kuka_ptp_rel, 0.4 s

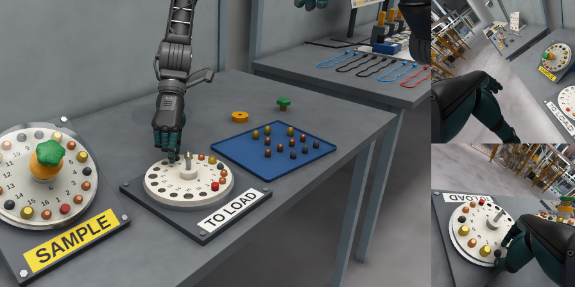R joints 38 50 -77 86 49 -24 12, 511 -233 56, 1 0 -100, 82 57 0, 15, tips 15 26 124, 15 68 125, 7 43 70, -10 40 63. L joints 27 -7 -20 122 -11 -115 15, 499 94 436, 0 0 -100, -100 0 0, 96, tips 15 12 123, 21 -106 124, 4 -106 125, -13 -107 122. Torso joints 561. Base. Camera 1038 378 507, -65 -60 -47, -68 73 1

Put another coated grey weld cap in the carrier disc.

R: PTP_REL {A1 -9.28, A2 2.32, A3 9.17, A4 12.93, A5 -19.81, A6 -10.17, A7 21.27}
R: GRIP(14.2)
R: SET_middle({middle_x -0.4, middle_y -0.1, middle_z 1.3})
R: SET_ring({ring_x 0.0, ring_y -0.3, ring_z 1.2})
L: PTP_REL {A1 -0.01, A2 0.02, A3 0.01, A4 0.05, A5 0.00, A6 -0.05, A7 -0.03}
